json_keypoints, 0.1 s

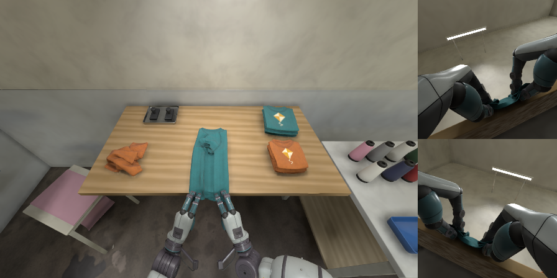R 460 -44 3, 93 33 -17, 16 6 98, 0, tips 19 47 153, 30 64 155, 5 69 155. L 459 51 4, 92 -34 -18, -17 6 -98, 0, tips 20 -46 154, 28 -65 156, 6 -67 154. Base. Head 0 48. Camera 189 0 672, 67 0 -74, 0 -100 0
{"right": {"points": [348.8, -84.4, 24.2, 458.3, -44.9, -6.6, 461.5, -43.6, 13.1], "thumb": [18.6, 47.0, 153.0], "index": [30.2, 63.5, 155.2], "middle": [5.0, 69.3, 154.6]}, "left": {"points": [348.0, 91.3, 25.6, 457.3, 51.5, -5.6, 460.6, 50.2, 14.1], "thumb": [20.3, -46.0, 153.8], "index": [28.3, -65.2, 155.6], "middle": [6.1, -66.7, 154.1]}, "base": [0.0, 0.0, 0.000], "head": [0.000, 0.837]}

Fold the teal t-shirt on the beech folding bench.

{"right": {"points": [349.8, -84.5, 24.8, 459.3, -44.9, -6.2, 462.6, -43.7, 13.5], "thumb": [25.2, 75.2, 141.0], "index": [28.5, 41.9, 145.3], "middle": [6.8, 60.2, 149.3]}, "left": {"points": [349.3, 91.4, 25.6, 458.5, 51.6, -5.7, 461.9, 50.4, 14.0], "thumb": [24.3, -76.7, 141.3], "index": [28.8, -42.2, 145.7], "middle": [6.5, -59.1, 150.4]}}
